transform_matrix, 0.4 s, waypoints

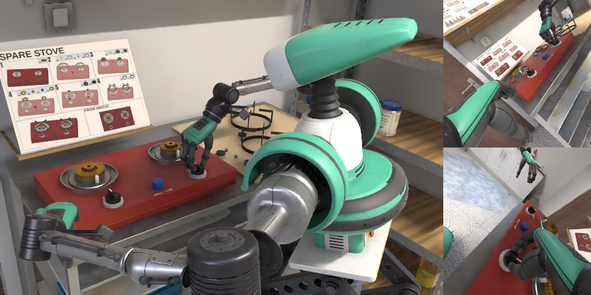R 433 -81 98, 2 1 -100, 37 93 2, 23, tips 15 27 124, 24 65 125, 6 66 126, -10 42 60, -21 40 55. L 478 382 120, 23 -32 -92, -52 76 -39, 90, tips 15 6 125, 21 -99 126, 4 -99 125, -12 -100 122, -28 -99 104. Base. Camera -115 938 729, 38 -81 -44, -89 -44 5
right matrix: -0.927 0.375 0.021 0.433 0.375 0.927 0.008 -0.081 -0.017 0.015 -1.000 0.098; gripper: 0.023; thumb: 0.015 0.027 0.124; index: 0.024 0.065 0.125; middle: 0.006 0.066 0.126; ring: -0.010 0.042 0.060; little: -0.021 0.040 0.055
left matrix: -0.822 -0.522 0.229 0.478 -0.570 0.757 -0.319 0.382 -0.007 -0.393 -0.919 0.120; gripper: 0.090; thumb: 0.015 0.006 0.125; index: 0.021 -0.099 0.126; middle: 0.004 -0.099 0.125; ring: -0.012 -0.100 0.122; little: -0.028 -0.099 0.104
base: 0.000 0.000 0.000

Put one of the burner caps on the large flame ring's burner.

right matrix: -0.922 0.386 0.021 0.434 0.387 0.922 0.007 -0.097 -0.017 0.015 -1.000 0.121; gripper: 0.042; thumb: 0.015 0.018 0.124; index: 0.024 0.075 0.125; middle: 0.006 0.075 0.126; ring: -0.010 0.041 0.065; little: -0.021 0.039 0.059
left matrix: -0.822 -0.522 0.229 0.479 -0.570 0.757 -0.319 0.382 -0.007 -0.393 -0.920 0.120; index: 0.021 -0.100 0.126; little: -0.028 -0.100 0.105
